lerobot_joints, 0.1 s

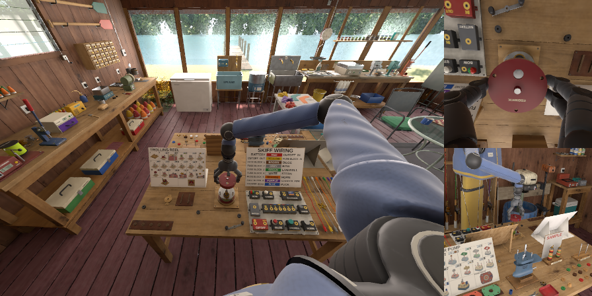R joints 88 48 -109 110 -71 -9 84, 679 -289 185, 1 0 -100, 41 91 0, 104, tips 0 -65 177, 15 60 178, -15 62 178. Torso joints 922. Base. Camera 136 -39 936, 72 -28 -63, -37 -93 0
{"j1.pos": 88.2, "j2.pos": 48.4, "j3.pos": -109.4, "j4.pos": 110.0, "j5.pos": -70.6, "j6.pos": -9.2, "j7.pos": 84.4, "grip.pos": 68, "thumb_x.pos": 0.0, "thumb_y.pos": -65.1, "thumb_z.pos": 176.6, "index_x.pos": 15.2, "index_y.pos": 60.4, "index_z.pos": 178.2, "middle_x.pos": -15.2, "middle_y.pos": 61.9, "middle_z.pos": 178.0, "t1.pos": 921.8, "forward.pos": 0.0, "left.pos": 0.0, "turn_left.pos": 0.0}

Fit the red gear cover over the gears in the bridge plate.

{"j1.pos": 86.6, "j2.pos": 47.9, "j3.pos": -109.5, "j4.pos": 109.3, "j5.pos": -69.8, "j6.pos": -9.6, "j7.pos": 84.1, "grip.pos": 58, "thumb_x.pos": 0.0, "thumb_y.pos": -42.8, "thumb_z.pos": 176.6, "index_x.pos": 15.2, "index_y.pos": 43.3, "index_z.pos": 178.1, "middle_x.pos": -15.2, "middle_y.pos": 43.9, "middle_z.pos": 178.0, "t1.pos": 921.8, "forward.pos": -0.1, "left.pos": 0.0, "turn_left.pos": 0.0}
